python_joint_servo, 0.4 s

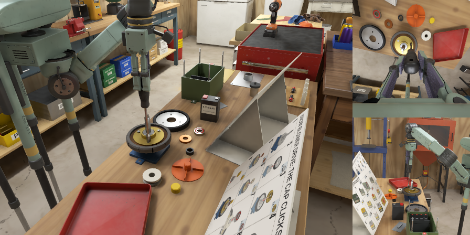R joints -34 124 66 91 52 109 -71, 620 -170 283, -2 -1 -100, 0 -100 1, 31. Torso joints 610. Base. Camera 856 -794 570, -20 83 -53, 98 22 -2
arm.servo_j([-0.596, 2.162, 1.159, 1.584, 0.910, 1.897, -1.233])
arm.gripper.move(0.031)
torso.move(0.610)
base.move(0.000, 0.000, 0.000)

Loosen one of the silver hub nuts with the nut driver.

arm.servo_j([-0.627, 2.165, 1.152, 1.612, 0.905, 1.872, -2.195])
arm.gripper.move(0.022)
